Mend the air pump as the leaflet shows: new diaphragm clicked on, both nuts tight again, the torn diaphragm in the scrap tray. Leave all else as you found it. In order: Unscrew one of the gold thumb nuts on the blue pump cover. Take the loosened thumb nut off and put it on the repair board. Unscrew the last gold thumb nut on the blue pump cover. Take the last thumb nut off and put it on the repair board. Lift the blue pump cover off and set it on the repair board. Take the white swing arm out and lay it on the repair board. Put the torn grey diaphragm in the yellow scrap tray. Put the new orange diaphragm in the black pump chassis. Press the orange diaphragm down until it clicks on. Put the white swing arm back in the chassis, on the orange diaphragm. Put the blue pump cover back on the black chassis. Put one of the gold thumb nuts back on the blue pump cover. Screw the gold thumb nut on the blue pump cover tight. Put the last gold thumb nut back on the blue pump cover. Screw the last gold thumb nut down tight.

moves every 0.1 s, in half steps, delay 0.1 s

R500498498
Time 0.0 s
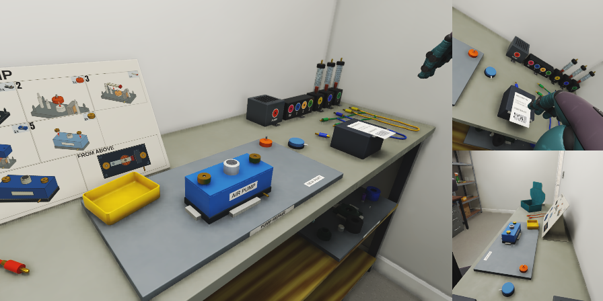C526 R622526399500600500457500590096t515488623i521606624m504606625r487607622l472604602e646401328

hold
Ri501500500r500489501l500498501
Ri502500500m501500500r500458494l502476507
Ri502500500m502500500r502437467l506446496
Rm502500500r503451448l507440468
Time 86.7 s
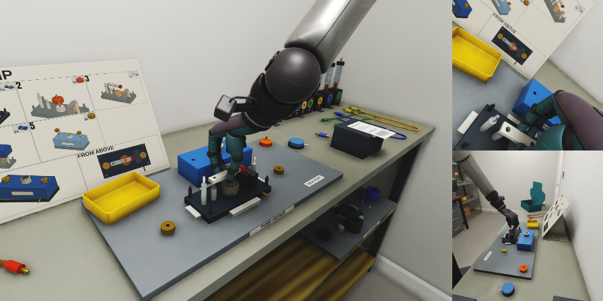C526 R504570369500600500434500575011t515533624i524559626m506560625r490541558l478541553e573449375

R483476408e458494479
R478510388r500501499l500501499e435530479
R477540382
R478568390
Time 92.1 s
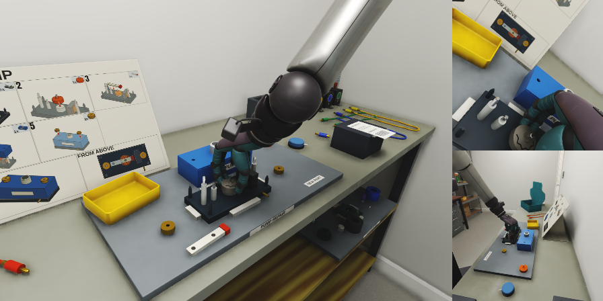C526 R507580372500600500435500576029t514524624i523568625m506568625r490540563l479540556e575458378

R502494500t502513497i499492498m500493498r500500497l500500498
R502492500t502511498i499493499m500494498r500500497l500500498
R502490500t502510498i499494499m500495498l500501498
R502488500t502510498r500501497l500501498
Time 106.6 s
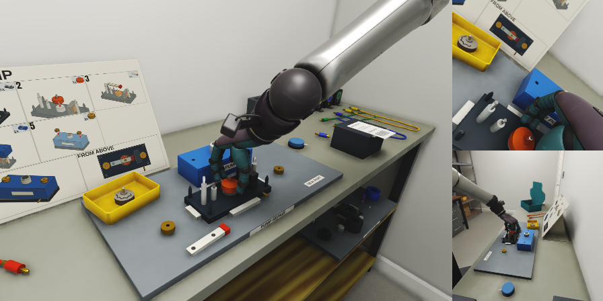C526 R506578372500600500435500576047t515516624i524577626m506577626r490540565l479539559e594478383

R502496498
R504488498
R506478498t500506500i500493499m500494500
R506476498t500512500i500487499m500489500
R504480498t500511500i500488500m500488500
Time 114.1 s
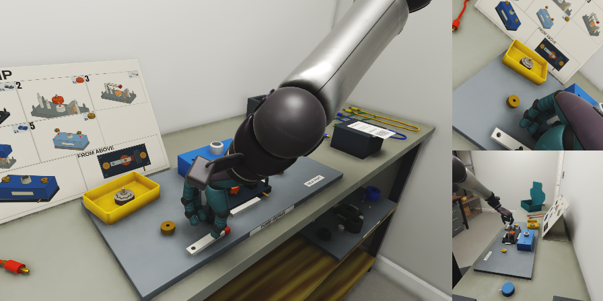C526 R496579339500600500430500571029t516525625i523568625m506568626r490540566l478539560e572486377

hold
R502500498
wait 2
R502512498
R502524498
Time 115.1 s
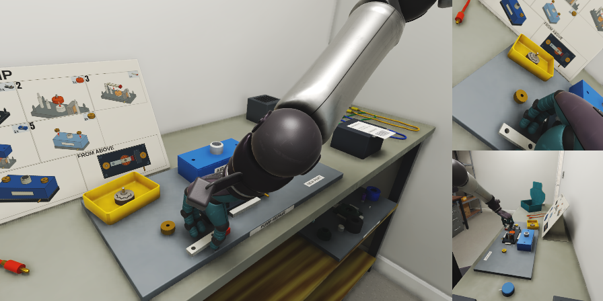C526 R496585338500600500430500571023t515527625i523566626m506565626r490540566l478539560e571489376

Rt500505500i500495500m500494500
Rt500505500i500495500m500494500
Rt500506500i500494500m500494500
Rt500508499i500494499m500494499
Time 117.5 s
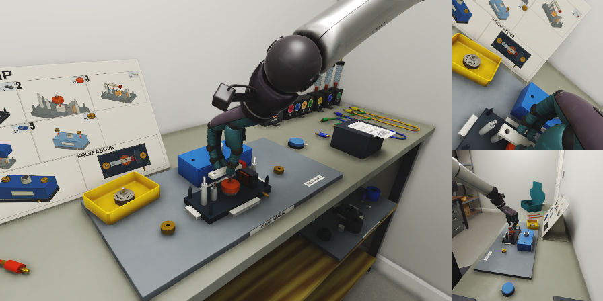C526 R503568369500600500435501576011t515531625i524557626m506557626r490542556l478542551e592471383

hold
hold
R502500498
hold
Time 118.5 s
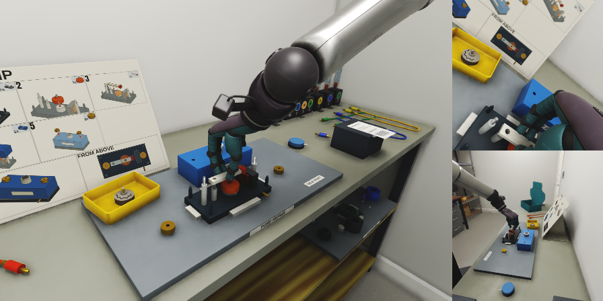C526 R503572370500600500435500576011t515531625i524557626m506557626r490543556l478541551e592474383

R500512500
R500514500
R502514500
hold
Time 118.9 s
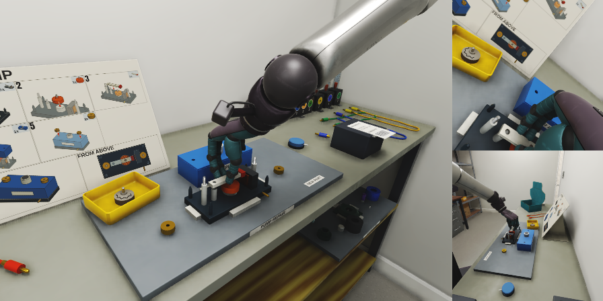C526 R503574370500600500435500576011t514531625i524557625m506557626r490543556l478541551e591475383

hold
hold
R502500498
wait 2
Rt501507498i499497499m500497498
R502502498t501500500i500499500m500499500
Rt500498500i500502500m500502500
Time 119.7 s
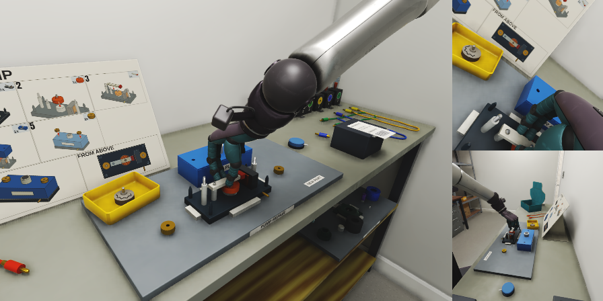C526 R503575370499600500435500576012t514530625i524557626m507557626r490543556l478541551e591476383

Rt500496500i500504500m500504500
Rt500491499i501512499m500512499r500499502l500499501
Rt501494500i500511500r500496504l501497503
Rt501498499i500507500m500507500r500499505l501498505
Rm500501500r500499503
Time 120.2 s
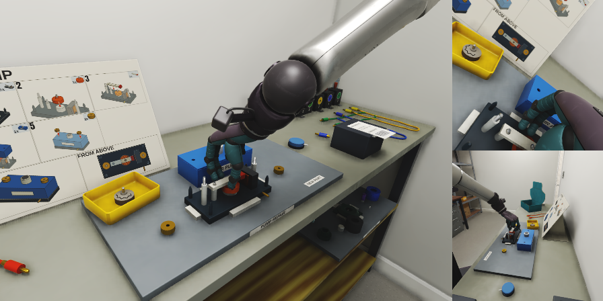C526 R503575370500600500435500576029t514523625i524567625m507567625r490541558l478540552e591476383

R502496500t500502500r500501505
R502484500t500501500l500500502
R502468502t500494500i500506500m500506500
R498454520t500493500i500507500m500508500r500500502l501500502e512468503
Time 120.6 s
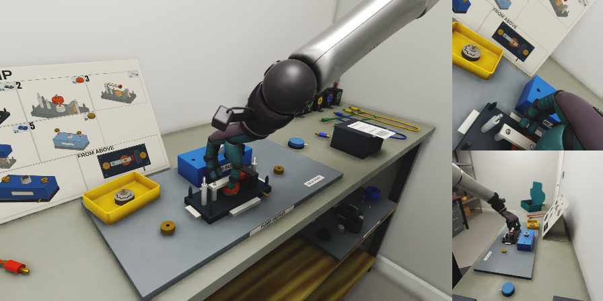C526 R503575370500600500435500576029t515524625i524569625m506569625r490541563l478539556e591476383

R494450546502498500500l501500502
R488454581r500499501
R485464611r500499501l500500501e518460501
R482476627500498500500l500500501e514474501
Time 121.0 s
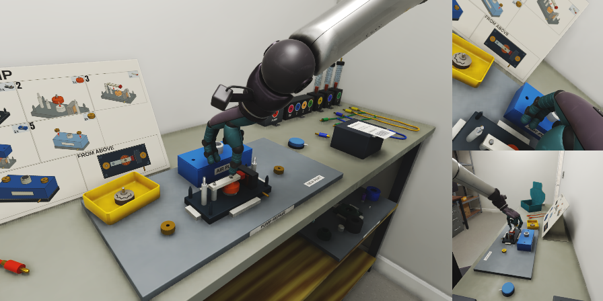C526 R502568376500600500435499576043t515518625i524576625m507576625r490541565l479539559e593470383

R482486627e506484498
R486496603e498494500
R490502573e496502500
R495500542e496502500
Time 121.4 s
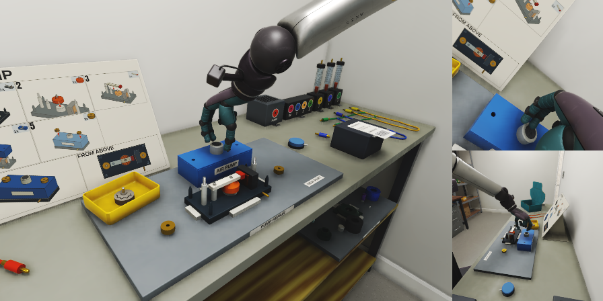C526 R499566395500600500434500575044t515517625i524576625m507576625r490540566l479539560e594466383

hold
hold
hold
R502498500
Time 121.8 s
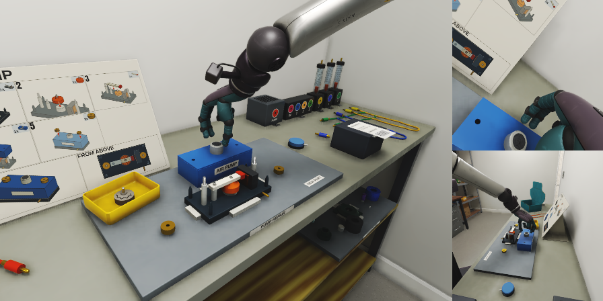C526 R498566401500600500434500575044t515517625i524576625m507577625r490540566l479539560e594466383

R502498500500498500500
hold
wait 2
R502506498
R502516498
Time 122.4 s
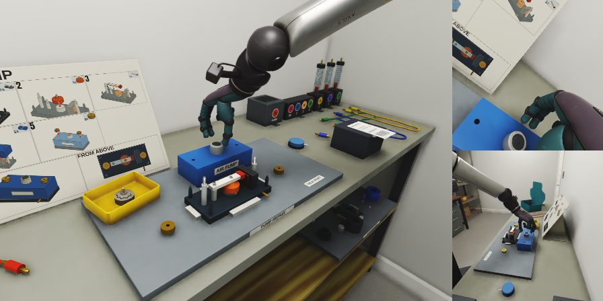C526 R498566401500600500434500575044t515517625i524576625m507577625r490540566l479539560e594466383

R502526498
R502532498
R502528498
R502520498t500505500i500495500m500495500
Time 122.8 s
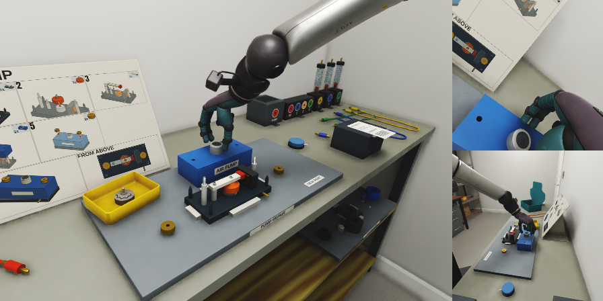C526 R498570401500600500433500575044t515517625i524576625m507577625r490540566l479539560e593468383

R502512498
Rt500505500i500495500m500495500
R502504498t500505500i500495500m500495500
Rt500504500i500495500m500495500
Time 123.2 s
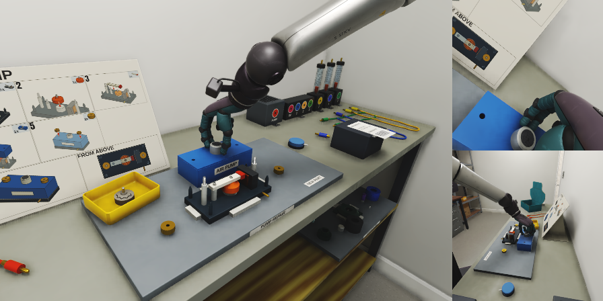C526 R498572401500600500434500575032t515523625i524570625m506570625r490540566l479539560e593471383

Rt500505500i500495500m500495500
Rt500500499i500495500m500498500
Rt500507498i499497499m500497499r500500499l500500499
Rt501515496i499494498m499494497r500500497l501500498
Rt502522494i498492497m499491496l501500497
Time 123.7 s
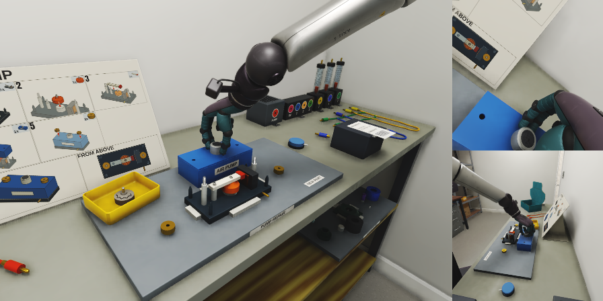C526 R498573401500600500434500575026t515525624i524566625m506567625r490540565l479539559e592471383

Rr500500497
Ri499491498r500500497l501500497
R502494500r500500497
R502488498r500500497l500501498
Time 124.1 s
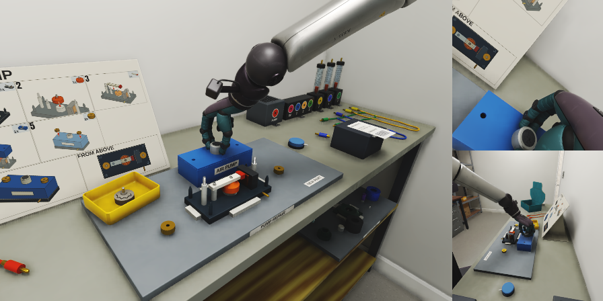C526 R498572401500600500434500575025t515526624i524566625m506567625r490540561l479539555e593471383

R502468494r500500497l500500498e508484501
R505442484
R513414463500502500500i498491497r500501498l500501498
R521396437
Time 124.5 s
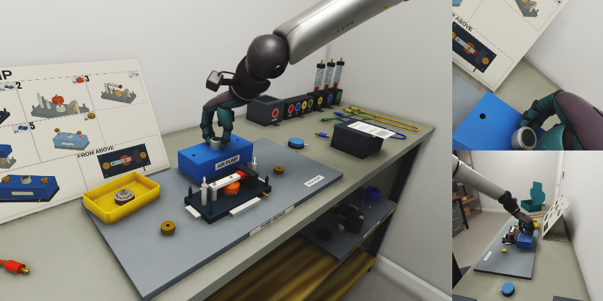C526 R499566399500600500434500575025t515526624i524566625m506567625r490540558l479540553e594466383

R529398412e531428494
R534412392r499501499l500501499
R535438384
R535462386500502500500e502474494
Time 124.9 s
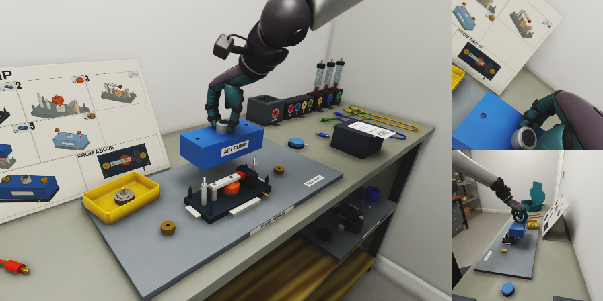C526 R503551384500600500434499575025t515526624i524566625m506567625r490541557l478541551e599455382

R527492412t501519494r500501499e498500500
R519510439e492514501
R510514469
hold
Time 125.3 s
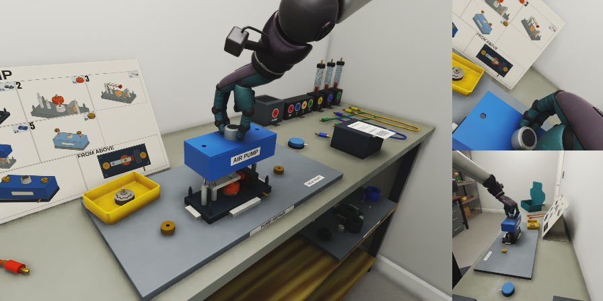C526 R506551373500600501435499576025t515527624i524566625m506567625r490542556l478541551e598455382

hold
hold
hold
R502514500
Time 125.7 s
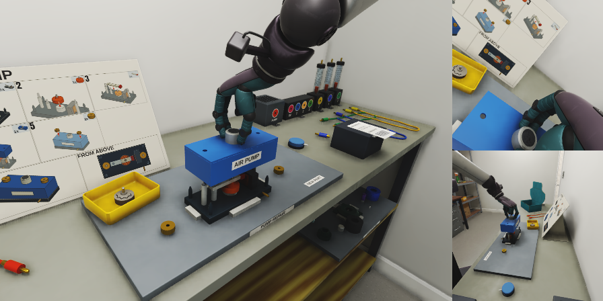C526 R507552372500600500435500576025t515527624i524566625m506567625r490542556l478541551e598456382

R502532500
R502558498e486548505
R502576498e485560507
R502570498e488560505
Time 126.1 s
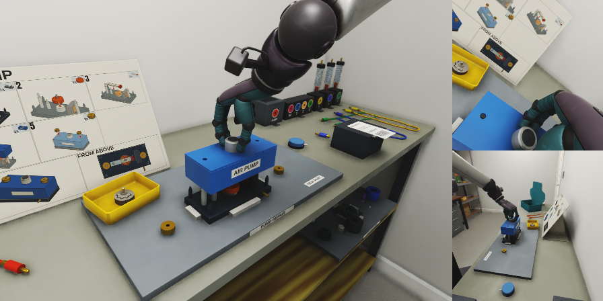C526 R507559372500600500435500576025t515527624i524566625m506567625r490542556l478541551e596461383

R502556498500498500500e492548503
R502538498
R502526498
R502516500
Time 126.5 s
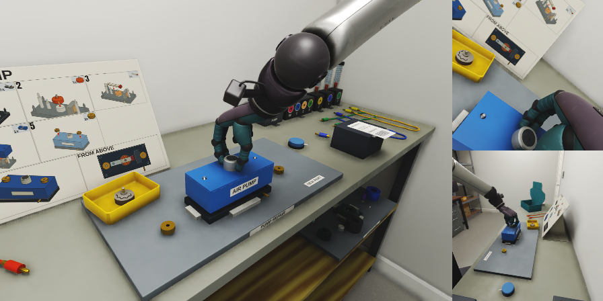C526 R507567372500600500434500575025t515527624i524566625m506567625r490542556l478541551e595468384

hold
hold
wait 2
Rt500519495r500501499l500501500
R502498498t500514497i499493498m500493498
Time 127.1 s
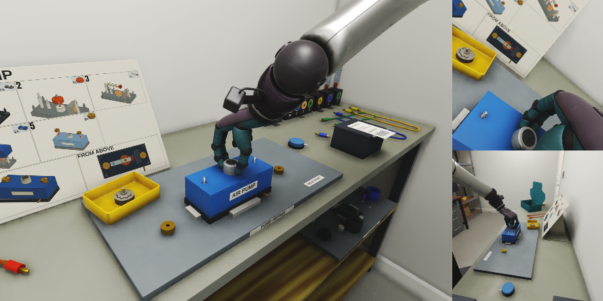C526 R507569372500600500434500575025t515527624i524566625m506567625r490542556l478542551e595469384

R502500498t500505499i500498499m500498499r499500500l500499500
Rt500499500i500501500m500501500r500499500l500499500
Rt500497500i500503500m500503500
Rt500496500i500505500m500505500
Rt501492500i500509500m500508500r500498503l501499504
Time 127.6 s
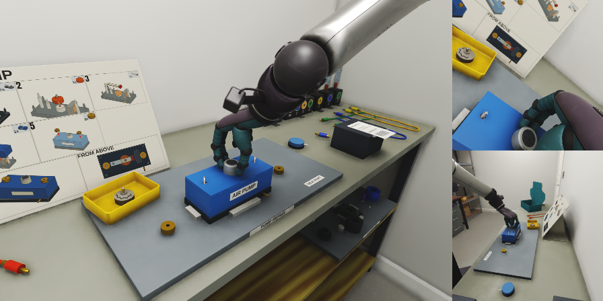C526 R507569372500600500434500575030t514524624i524568625m506569625r490542556l478541551e595469384

Rt501494500r500499506l501499503
Ri500504500m501503500r500499504l500500504
Rr500500502l501499504
R502496498r500501504l501499504
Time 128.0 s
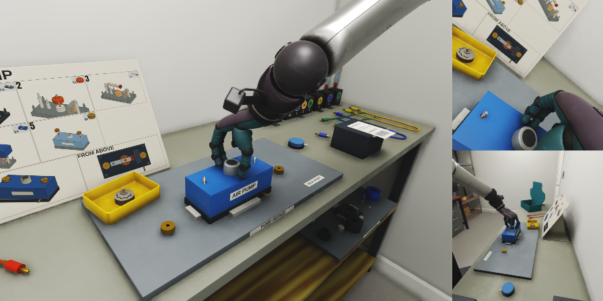C526 R507569372500600500434500575044t515517624i524576625m506576625r490540561l478540555e595469384

R502478498l501499503
R506458500
R519450515500490500500r500500502l500500501
R538458531500480500500l500500501e558448498
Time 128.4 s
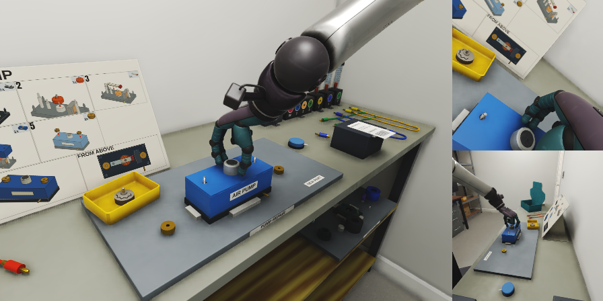C526 R507565372500600500434500575044t515517624i524576625m507576625r490541565l479539559e596465383

R562476553500468500500r500499501e589448497
R583492571500460500500t500504500i500497500m500497500e603450492
R594508581500456500500t500505500i500498500m500498500e601450488
R598520584500454500500t500503500i500497500m500497500
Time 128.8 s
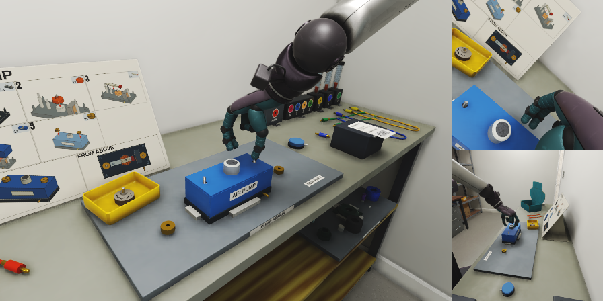C526 R516562380500600500422500563041t515519624i524574625m507575625r490540566l479539560e610456383

R596536582500454502500t500507499i500497500m500497499r500500499l500500499
R590548579500454502500t500499500i500501500m499500500r500500501l501500500
R579564566500454500500t500499500i500500501m500500501
R562574553500454500500i500500501r500500501
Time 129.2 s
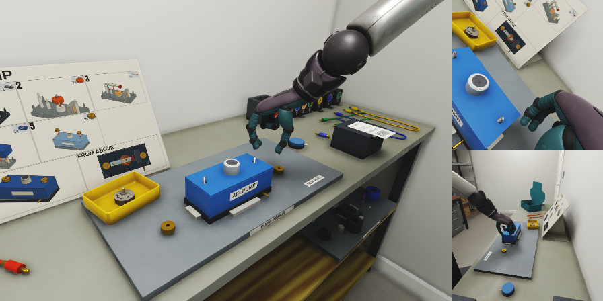C526 R531568394500600500409500541035t515523624i524573625m506573625r490540566l479539559e618452381

R542568531500458500500i500499500
R523554516500464500500
R510532505500474500500
hold
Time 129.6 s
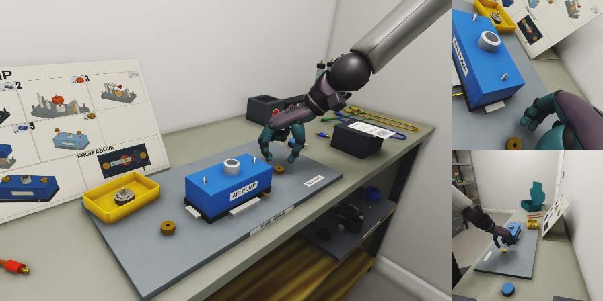C526 R537577399500600500402500522036t515521624i524572626m506573626r490540566l479539560e616455382

hold
hold
hold
R500512498
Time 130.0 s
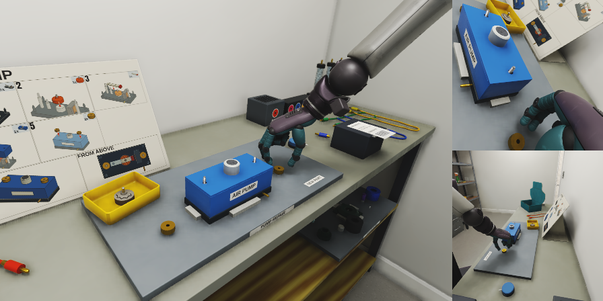C526 R538580399500600500401500516036t515521624i524572625m507573626r490540566l479539560e615456382

R500524498
R500530498
R500526498t500504500i500495500m500494499
R500518500
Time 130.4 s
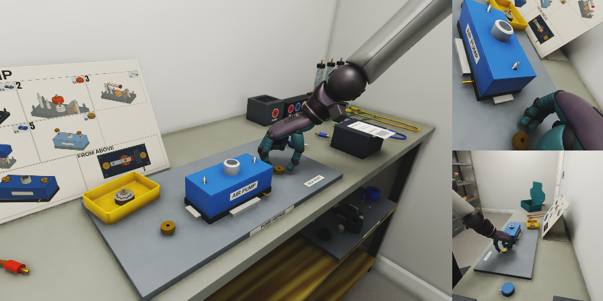C526 R538584399500600500401500516034t515522624i524571625m507571626r490540566l479539560e615460383

R500512498i500495500m500494500
Rt500503500i500495500m500495500
Rt500503500i500495500m500495500
Rt500503500i500494500m500495500
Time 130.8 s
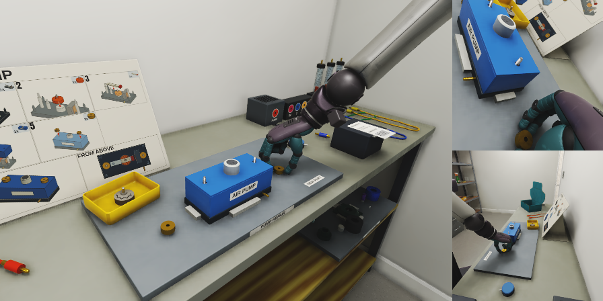C526 R537585399500600500401500516023t516526624i524565626m507564625r490540566l479539560e615462383

R502500498t499504500i500494500m500495500
Rt499499500i500493500m500501500
Ri500493499m500501499
Rt500499500i499492499
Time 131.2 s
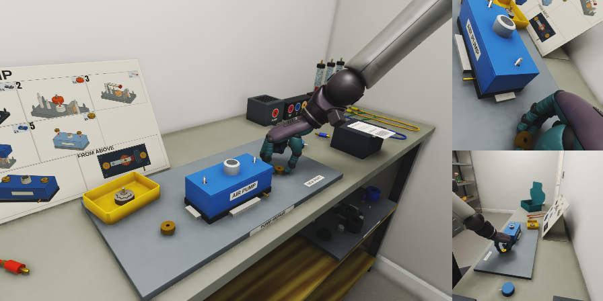C526 R537585399500600500401500516021t515526624i524561626m507563626r490540566l479539560e615462383

Rt501507499i499497499m500496499r500500499l500500499
Rt501510498m500495499r500500497l500500498
Ri499498498l500500497
Ri499496498r500500497
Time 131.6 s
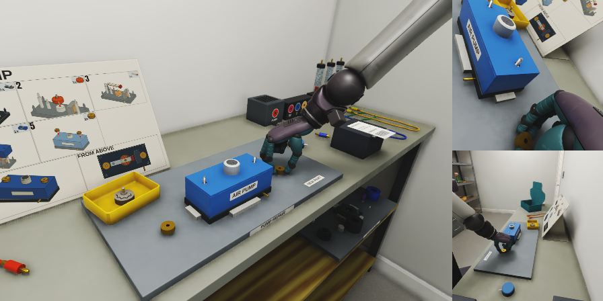C526 R537585399500600500401500516018t515527624i524559626m507561625r490540565l479539558e615462383

R502496498t501507499r500500497l500500497
R500490498t501505499i499497499m499497499l500501498
R498470496500490500500r500501498
R495446492500478500500
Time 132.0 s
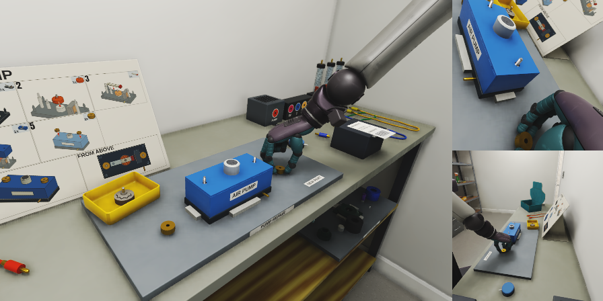C526 R538584399500600500401500516018t515527624i524559625m506561625r490540561l479540555e615462383

R481422483500464500500t500506499e449410486
R468408467500456500500e429402481
R451404454500452500500e422402474
R440410443500450500500e420414472
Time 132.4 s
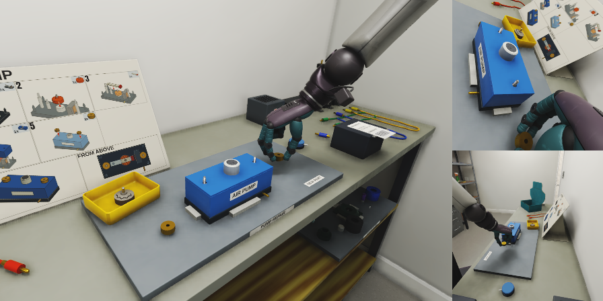C526 R533571395500600501400500493018t515527624i524559625m506561625r490541561l479540555e606446380

R435422437498448500500e422434472
R437438437498448500500
R448460448500452500500
R461476461500460500500
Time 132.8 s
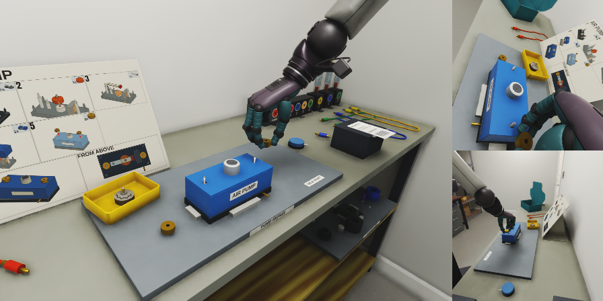C526 R524561387500600500405500469018t515527624i524559625m506561625r490541561l479540555e597438377

R478488476500474500500
R491494489500486500500
hold
hold
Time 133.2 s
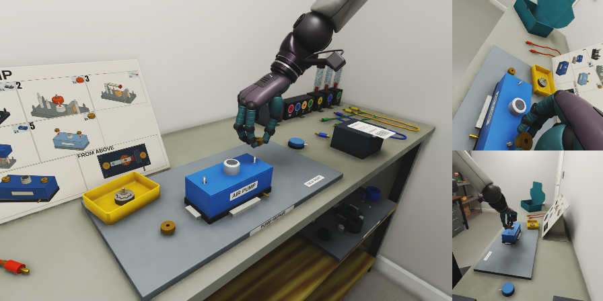C526 R520559383500600500411500455018t515527624i524559625m506561625r490541561l479540555e591437375

hold
R502500498
R502500496e508508505
R500500496e519516510
Rt499506499e527518512
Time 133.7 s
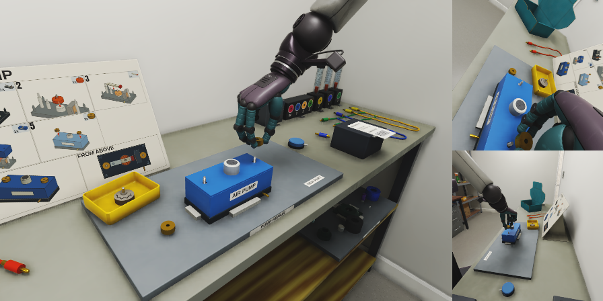C526 R520559383500600500411500455018t515527624i524559625m506561625r490541561l479540555e592438376

R498498498e525520512
Re515516509
hold
hold
